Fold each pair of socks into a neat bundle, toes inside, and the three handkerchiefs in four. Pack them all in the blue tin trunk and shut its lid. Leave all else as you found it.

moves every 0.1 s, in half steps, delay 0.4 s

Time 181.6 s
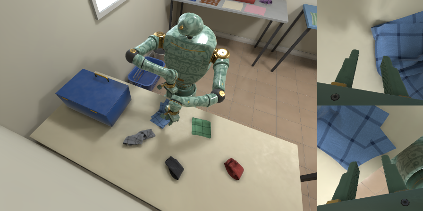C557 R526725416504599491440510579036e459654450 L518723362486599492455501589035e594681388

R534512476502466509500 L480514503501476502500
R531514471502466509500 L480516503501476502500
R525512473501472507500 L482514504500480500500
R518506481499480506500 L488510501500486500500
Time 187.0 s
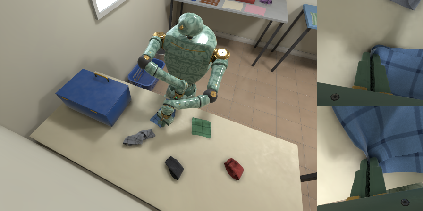C557 R537739407495599491412500547002e478659440 L510738362488598488429500570003e585687392

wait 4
R500490503500500500504 L500490500500498500497
R498480504 L500478500500494500500
R498468507502498499500e492486503 L499468498500492500500
R499462508e491482505 L500462497500490500504
R499458508e489478506 L500458497499488498500
R499456508 L500456497499488498500
R501458507502498499500 L500458497500488500500
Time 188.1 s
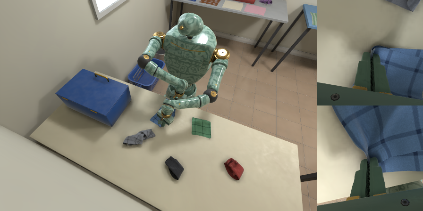C557 R537736407495599491412500547002e477657441 L510735362488598487427500569002e585685391

R501458504 L501458494500490500500
R502460503503498500500 L503460495500490500500
R501460502 L503458495500490500500
R502458503500498500500 L505458496500490500500
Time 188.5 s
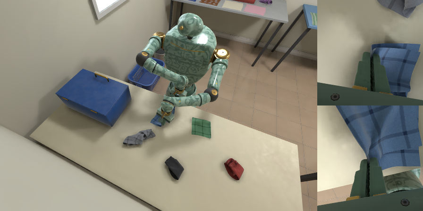C557 R536729408496600491411500546002e475653442 L510728362489598486422501563002e585681391

R504458502500498500500 L505458494499492498500
R505460503502498499500 L509460493499492498500
R507460502 L511458491500492500500
R507460499502498499500 L513458490500490500500
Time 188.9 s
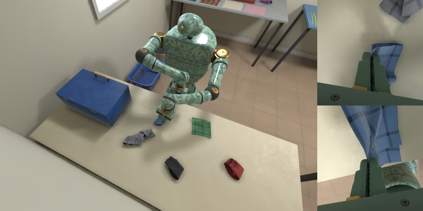C557 R537720409496600493411500545002e475648443 L511720360490598485418500557002e584676390

R507460499 L514460492502490499500
R507468502 L512468493500492500500
R504478502501498502500 L508478494500496500500
L503488498
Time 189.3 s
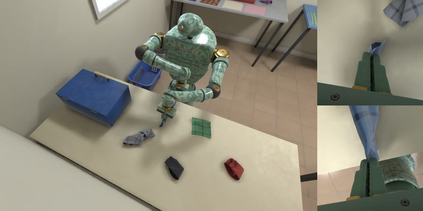C557 R538711409497600493410501543002e476641444 L513710358492598484414501551002e584669389

R501496502500500500500
hold
hold
hold
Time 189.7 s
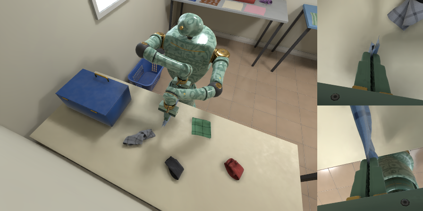C557 R539705409497600494409500542002e477638445 L515704357493599485412501547002e585666389

hold
hold
hold
hold
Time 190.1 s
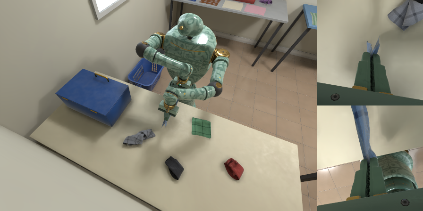C557 R539705409497600494409500542002e477638445 L515704357493599485412501547002e585666389

hold
hold
hold
hold
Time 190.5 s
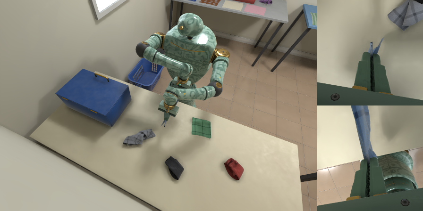C557 R539705409497600494409500542002e477638445 L515704357493599485412501547002e585666389

hold
hold
hold
hold
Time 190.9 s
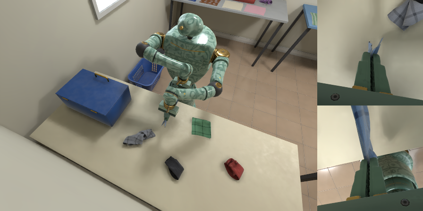C557 R539705409497600494409500542002e477638445 L515704357493599485412501547002e585666389

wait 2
B501506500
B504519501
B506531502
B507534502
B505525501
